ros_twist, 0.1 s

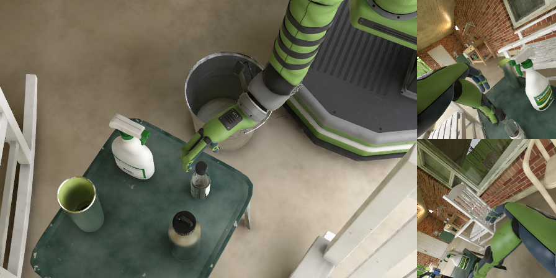R 626 -2 736, -22 97 -14, 98 21 -6, 118, tips 15 -28 141, 23 110 144, 6 110 144. L 319 719 672, 17 32 -93, -44 -82 -37, 66, tips 15 0 145, 23 -81 144, 6 -82 144. Camera 161 1153 1834, 13 -37 -92, -92 -40 3

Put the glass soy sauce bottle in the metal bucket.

right_twist: {linear: {x: 0.000, y: 0.000, z: 0.000}, angular: {x: 0.00, y: 0.00, z: 0.00}}
right_gripper: {position: 0.118}
right_thumb: {thumb_x: 0.000, thumb_y: 0.000, thumb_z: 0.000}
right_index: {index_x: 0.000, index_y: 0.000, index_z: 0.000}
right_middle: {middle_x: 0.000, middle_y: 0.000, middle_z: 0.000}
left_twist: {linear: {x: -0.003, y: 0.003, z: -0.020}, angular: {x: 0.00, y: 0.00, z: 0.00}}
left_gripper: {position: 0.065}
left_thumb: {thumb_x: 0.002, thumb_y: -0.017, thumb_z: -0.005}
left_index: {index_x: 0.000, index_y: 0.000, index_z: 0.000}
left_middle: {middle_x: 0.000, middle_y: 0.017, middle_z: 0.000}
